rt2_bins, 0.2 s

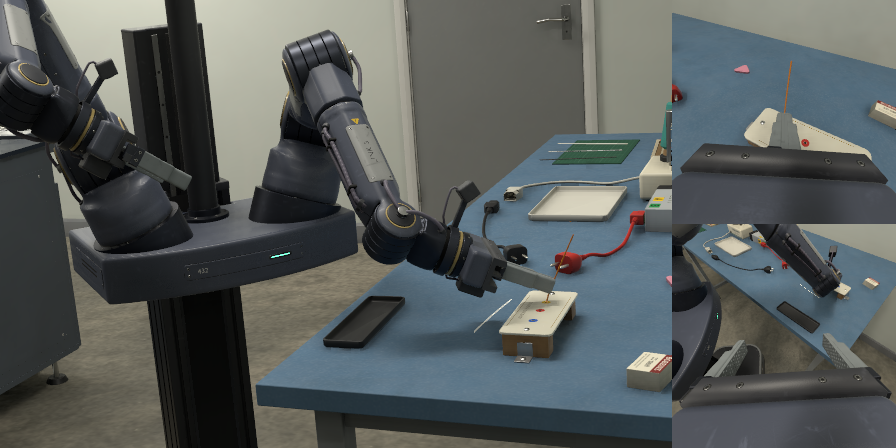R 429 -189 1099, 6 80 -59, 100 -3 6, 110. L 668 252 910, 37 83 -41, 91 -41 0, 0. Camera 1897 -607 1373, -89 40 -23, 43 90 -9

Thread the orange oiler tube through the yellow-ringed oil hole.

0 128 128 128 128 128 128 0 128 128 128 128 128 128 218
